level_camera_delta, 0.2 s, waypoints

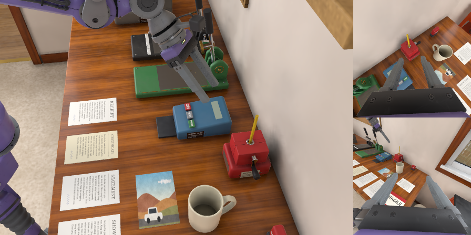R -204 451 23, 77 32 56, 62 -14 -77, 80. L 68 532 542, 56 78 -28, -42 -2 -91, 48. Camera 783, -1 76 65, 100 1 0

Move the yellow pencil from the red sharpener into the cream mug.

R500500500 L544518486501498501494
